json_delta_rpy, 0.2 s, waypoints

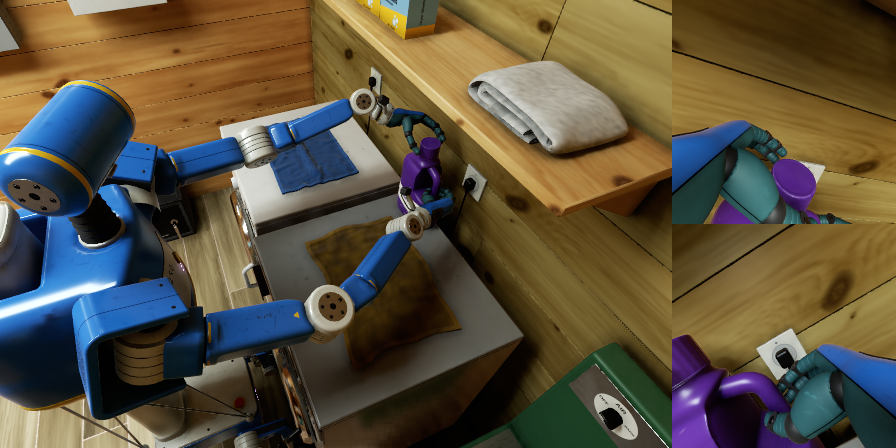R 857 47 162, 43 85 -29, 89 -45 1, 20, tips 15 30 124, 21 65 125, 4 65 125. L 859 123 278, 20 -84 -50, -97 -23 0, 80, tips 15 1 124, 21 -94 125, 4 -94 125. Base. Camera 280 -596 942, 25 61 -75, 92 -38 -1

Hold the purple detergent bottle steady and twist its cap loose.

{"right": {"position": {"x": 1.2, "y": 0.8, "z": 0.3}, "grip": 0.06, "thumb": {"thumb_x": 0.9, "thumb_y": 9.5, "thumb_z": -2.5}, "index": {"index_x": -0.2, "index_y": -4.2, "index_z": -1.0}, "middle": {"middle_x": 0.1, "middle_y": -4.2, "middle_z": -1.5}}, "left": {"position": {"x": -0.3, "y": -0.5, "z": -2.8}, "grip": 0.58, "thumb": {"thumb_x": 0.0, "thumb_y": -12.0, "thumb_z": 0.0}, "index": {"index_x": 0.0, "index_y": 13.0, "index_z": 0.0}, "middle": {"middle_x": 0.0, "middle_y": 12.0, "middle_z": 0.0}}, "base": {"forward": 0.0, "left": -0.2, "turn_left": 0.0}}
